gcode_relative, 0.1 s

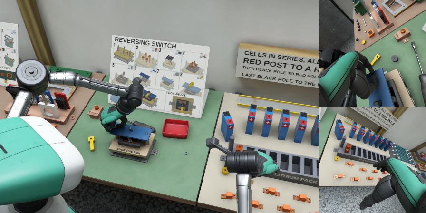R 534 -309 1069, 0 0 -100, 100 0 0, 96, tips 15 -12 123, 21 106 124, 4 106 125, -13 107 122, -28 104 102. L 473 235 949, 1 0 -100, 56 -83 0, 0, tips 17 -35 106, 19 -55 108, 7 -45 63, -10 -43 56, -22 -42 51. Base. Camera -41 -550 1926, 50 52 -69, 68 -73 -5

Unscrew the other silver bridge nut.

T2 G91 G1 X-0.3 Y-0.3 Z0.0 A0.0 B0.1 C-3.1 S0.0
T2 M100 (thumb) -0.5 2.0 0.5
T2 M100 (index) -0.5 -2.5 1.5
